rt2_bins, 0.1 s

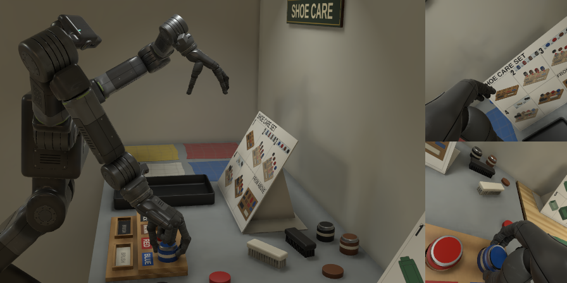R 322 -475 50, 0 0 -100, 94 -33 0, 40, tips 15 19 124, 24 73 125, 6 74 125, -10 43 56, -22 42 51. L 480 11 354, 0 0 -100, -100 0 0, 96, tips 15 12 123, 21 -106 124, 4 -106 125, -13 -107 122, -28 -104 102. Base. Camera 274 -1564 602, 14 96 -25, 99 -14 0

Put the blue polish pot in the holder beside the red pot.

0 128 128 126 128 128 128 189 128 128 128 128 128 128 128 128 128 128 128 128 128 128 128 128 128 128 128 128 128 0 128 128 128 128 128 128 128 128 128 128 128 128 128 128 128 128 128 128
